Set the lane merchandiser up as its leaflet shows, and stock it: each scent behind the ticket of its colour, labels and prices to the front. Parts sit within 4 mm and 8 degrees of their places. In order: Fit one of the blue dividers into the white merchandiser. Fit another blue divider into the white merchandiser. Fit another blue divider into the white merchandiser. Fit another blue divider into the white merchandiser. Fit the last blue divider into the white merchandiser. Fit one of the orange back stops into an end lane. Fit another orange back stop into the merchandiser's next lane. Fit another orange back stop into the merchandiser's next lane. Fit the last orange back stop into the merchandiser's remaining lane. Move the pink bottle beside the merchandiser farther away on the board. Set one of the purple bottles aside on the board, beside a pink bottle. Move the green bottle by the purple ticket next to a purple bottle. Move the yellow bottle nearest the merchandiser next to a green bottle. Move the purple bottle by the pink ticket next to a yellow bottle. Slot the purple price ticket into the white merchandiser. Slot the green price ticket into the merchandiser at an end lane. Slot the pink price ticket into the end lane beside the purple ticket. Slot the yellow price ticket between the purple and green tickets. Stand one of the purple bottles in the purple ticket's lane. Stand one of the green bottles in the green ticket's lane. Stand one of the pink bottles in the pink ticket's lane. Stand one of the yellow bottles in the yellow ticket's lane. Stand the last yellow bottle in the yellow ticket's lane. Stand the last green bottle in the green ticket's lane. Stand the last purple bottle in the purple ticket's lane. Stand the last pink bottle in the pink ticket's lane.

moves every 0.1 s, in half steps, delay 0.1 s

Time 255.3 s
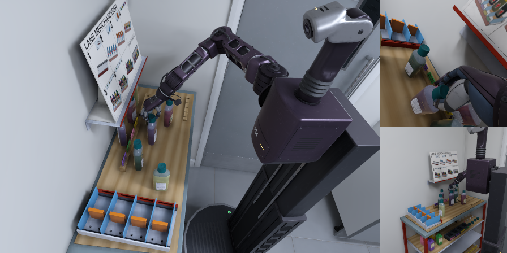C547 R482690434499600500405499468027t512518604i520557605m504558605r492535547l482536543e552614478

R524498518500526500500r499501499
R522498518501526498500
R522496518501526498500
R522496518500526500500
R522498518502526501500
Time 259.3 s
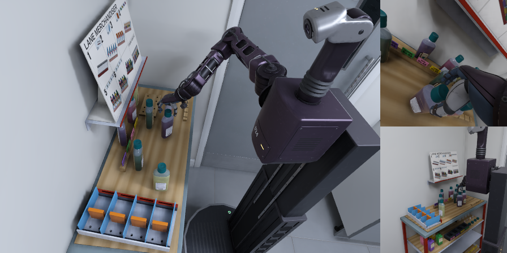C547 R498694449500600500405500533057t512504605i520574605m506574605r492534553l482534548e562614481

Rt501501500r500500502
Rl500500501
Rr500500501
R500496497
R500488497l501499501
R500478497
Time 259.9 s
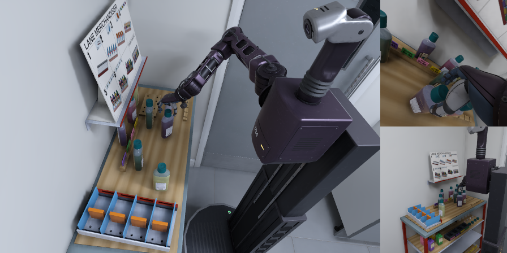C547 R498693449500600501405500532056t513505605i520574605m506574605r492534555l482533549e562614481

R501466496
R499460489499494502500
R495462475499486502500
R491474461500478500500
R484486450501472498500
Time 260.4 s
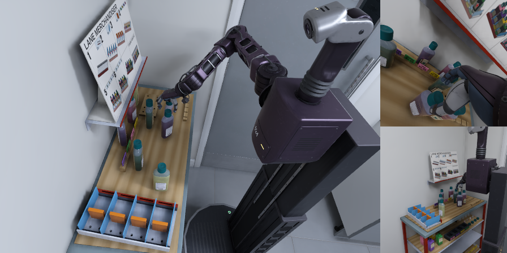C547 R497685445499600500403499524056t513505605i520574605m506574605r492534556l482533550e564612481

R481496445500468500500
R480498442500466500500
R482498441500464500500
R483498442500466500500
R482500443500466500500e463502488
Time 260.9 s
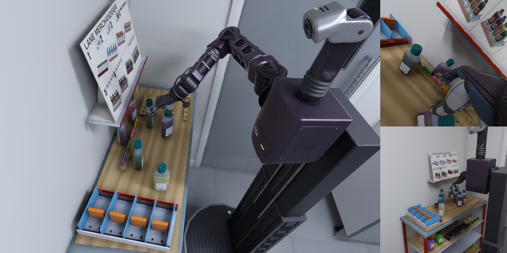C547 R492684430500600500400500493056t513505605i520574605m506574605r492534556l482533550e556614479

R483500442500466500500e462500487
R484500440499466502500e460498485
R484500440499466502500
R483496442500466500500
R485498443500466500500
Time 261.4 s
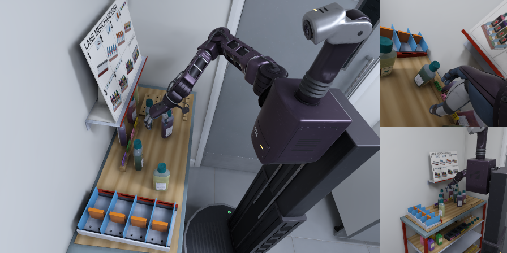C547 R487684415499600500408500462056t513505605i520574605m506574605r492534556l482533550e544614475

R485500443500466500500
R485500443500466500500
R483500445500468500500
R483500442500466500500
R481502445500468500500
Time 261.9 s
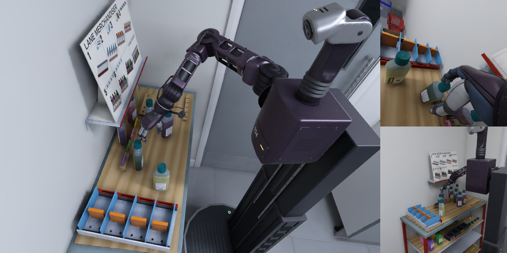C547 R482684400500600500424500435056t513505605i520574605m506574605r492534556l482533550e532613467

R477508450500468500500
R470516470499474502500
R464524499499486502500
R468528517e483496483
R476524519
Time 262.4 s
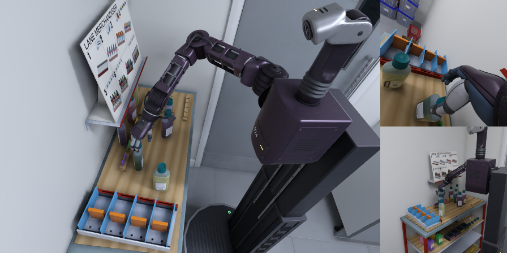C547 R474690396500600500437499422056t513505605i520574605m506574605r492534556l482533550e523611459

R482518516
R484516513
R487514510e500516497
R491512508e503520503
R496508505e503514503
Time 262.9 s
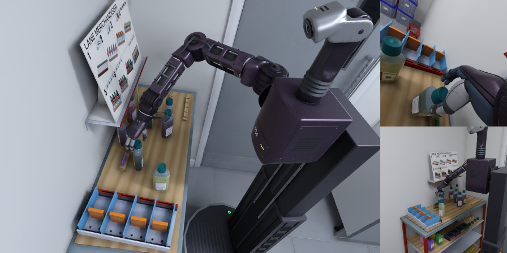C547 R469694400500600500437499422056t513505605i520574605m506574605r492534556l482533550e522614458

R500502500
R501498498
hold
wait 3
R504498498
hold
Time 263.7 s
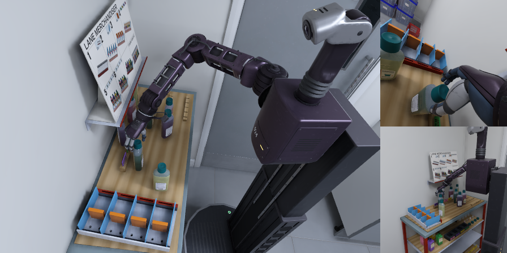C547 R469695400499600500437499422056t513505605i520574605m506574605r492534556l482533550e522615458

hold
hold
Rt500504500i500496500m500495500
hold
Ri500496500m500495500
Rt500503500i500496500m500495500
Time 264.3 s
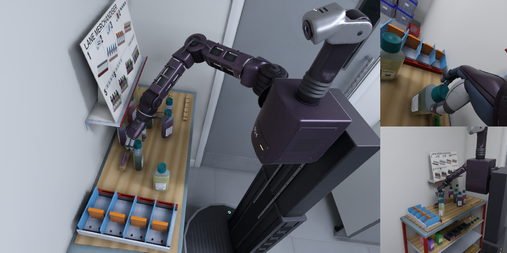C547 R469694400499600500437499422049t513508605i520570605m506569605r492534556l482533550e523615458

Rt500503500i500495500m500495500
Rt500504500i500495500m500495500
Rt500504500i500495500m500495500
Rt500504500i500495500m500495500
Rt500504500i500495500m500495500
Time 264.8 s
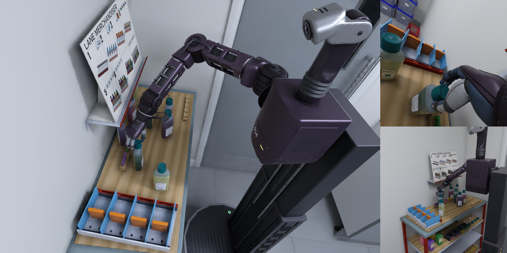C547 R469694400499600500437499422037t513513605i520563606m506562605r492534556l482533550e523615458

Rt500504500i500494500m500494500
Rt499505500i500494500m500494500
Rt499502500i500494500m500499500
Ri500499499m500498499
Rt501508498i499497499m499496498r500500499l500500499
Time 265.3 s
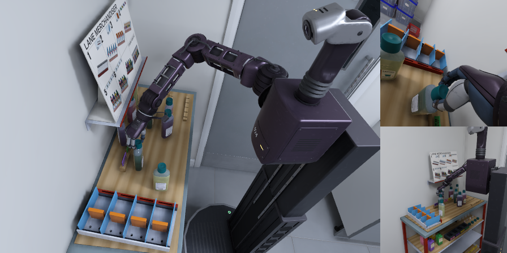C547 R469694400499600500437499422030t512515605i520557606m506558606r492534556l482533550e523615458

Rt501514497i499495498m499493497r500500497l500500498
Rt501513497m500494498
Ri499494499m500493498l501500498
Rr500500498l501500498
R503496497r500500498
R503492497r500500498l500500498
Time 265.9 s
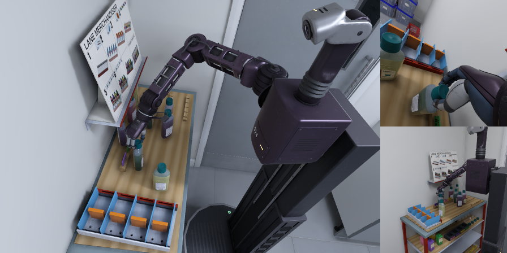C547 R469694400499600500437499422028t513517604i520557605m505557605r492534552l483533547e523615458

R501486498
R503482500500502500500r500500498l500500498
R507478501500504500500
R512478507500508500500t501513498r500500498l500501498
R518486515500514500500t501514497i499493498m500492497r500501498
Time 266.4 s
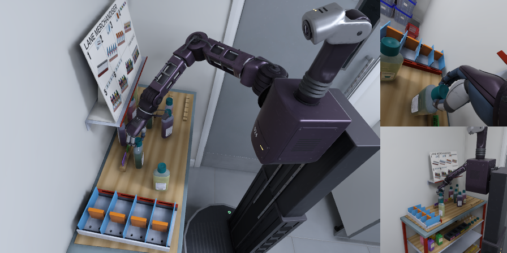C547 R470691401499600500435499424028t513517604i520557605m505557605r492534549l482533544e524613460

R523494522500520500500t501516497i499492498
R528496526501524498500l500501499
R528496526500526500500r500501499
R528498529500528500500
R528498529500528500500
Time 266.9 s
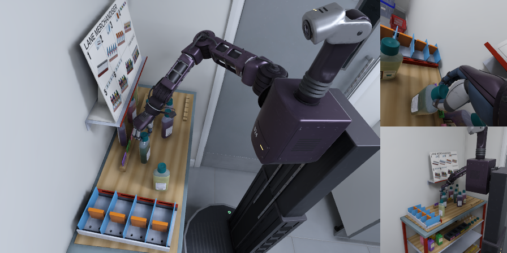C547 R476690408500600500420499441028t513517605i520557605m505557605r492535547l482535543e533615468

R528500529500526500500
R527500527500526500500
R525498529500526500500
R528498529500526500500
R530498527500526500500
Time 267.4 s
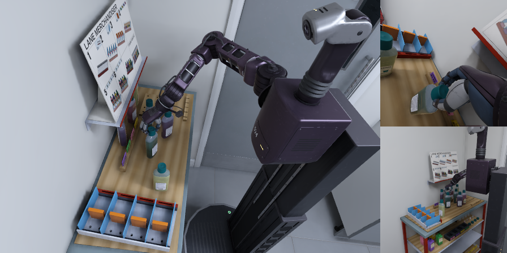C547 R483690417499600499407499462028t513517605i520557605m505557605r492535547l482535543e543617473

R528498526500526500500
R527498527501526498500
R527498527501526498500
R525498529500526500500
R524498528500526500500
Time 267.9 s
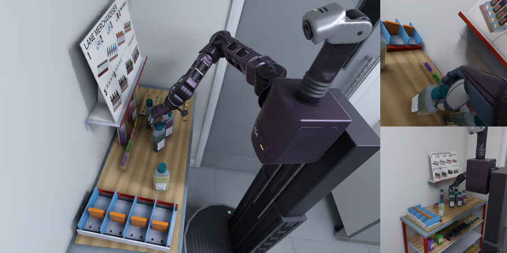C547 R490690425499600500401499486028t513517605i520557605m505557605r492535547l482535543e551617477

R525498526500526500500
R522498523502524501500
R519498521503520500500
R516502516501514498500
R512508510500510500500
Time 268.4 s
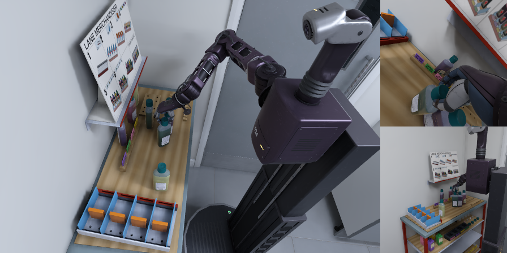C547 R495690431499600500400499506028t513517605i520557605m505557605r492535547l482535543e556617479

R507512504500506500500
R503514500
R501512498t500516496r499501499
R501510498
R503506497
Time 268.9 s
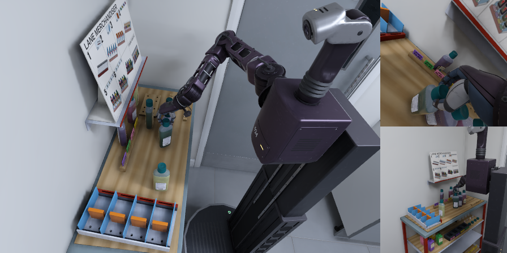C547 R496694432499600500400499508028t513517605i520557605m505557605r491536547l482535543e555618479

hold
hold
hold
hold
hold
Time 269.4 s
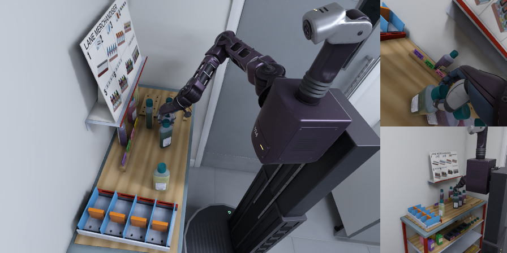C547 R496694432500600500400500508028t513517604i520557605m505557605r491536547l482535543e555618478

R498498499
hold
hold
hold
Rt500508499i500496499m500496499
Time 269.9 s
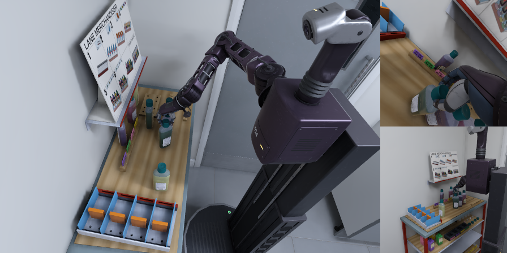C547 R496694432499600500400499508028t513517604i520557605m505557605r491536547l482535543e555618478

Rt501500500i500499500m500499500
Rt500498500i500502500m500502500
Rt500496500i500505500m500504500
Rt500491500i500513500m500512500r500500501l500500501
Rt500487500i500515500m500515500r500498505l500499504
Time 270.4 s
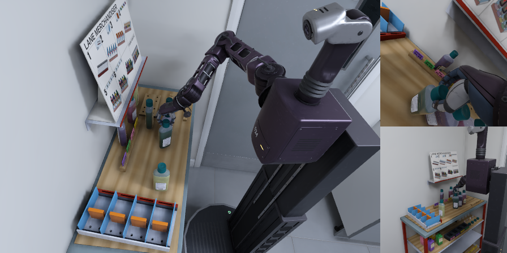C547 R496694432499600500400499508038t513512605i520563606m505562606r491536547l482535543e555618478

Rt500492500r500499504
Rm500506499r501498504l500499502
Rt500501500i500501500r500499504l501498503
R500500497r500499504l501499503
Rr500500502l500500501
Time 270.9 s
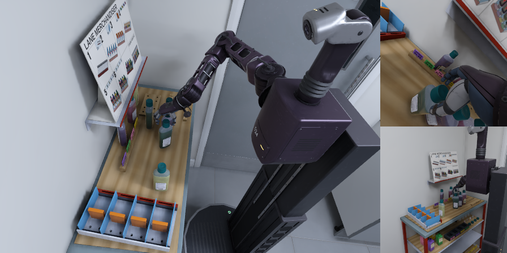C547 R496694432499600500400499508057t513505605i520574606m505574605r492533554l482532548e555618478

Rr500500501l500500501
Rr500500501l500500501
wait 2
R501494498
R501486498
R501472498
R501462493
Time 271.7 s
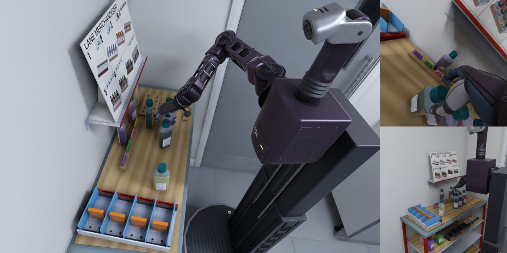C547 R496692432500600500400500508056t513505605i520573606m505574605r492533555l482532550e556617479

R501460477500492500500
R499466460500484500500
R497478441500476500500e474496491
R499492426500470500500e459502484
R499500419500466500500
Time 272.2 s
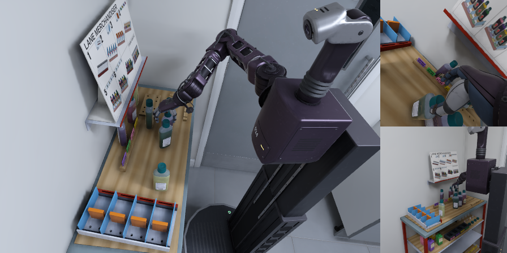C547 R496684423499600500400499495056t513505605i520573606m505574605r492533555l482532550e551616477

R501502420500466500500
R499498419500468500500
R499498419500468500500
R498498421500466500500
R500498422500466500500e448502465
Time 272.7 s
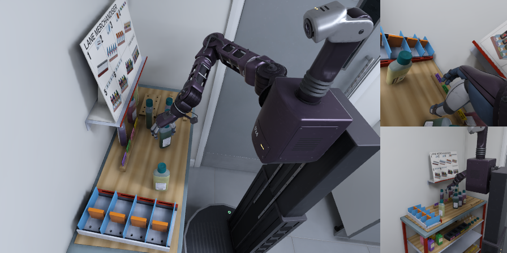C547 R496684402499600500406499465056t513505605i520573606m505574605r492533555l482532550e538620470

R501498420498468499500e447500461
R501498420500468500500e448502459
R502500426500468500500e454504459
R502500432500470500500e458502460
R502510442500474500500e465506463
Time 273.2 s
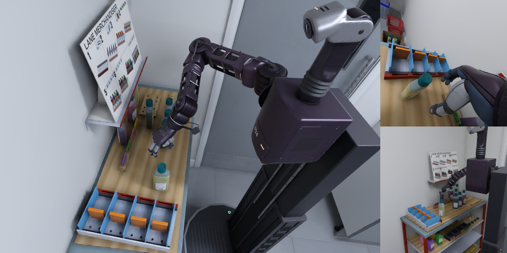C547 R496684382500600500421500438056t513505605i520573606m505574605r492533555l482532550e524620459

R502520450499480502500e473512467
R501528470499488502500
R502530488
R503528497
R503524497
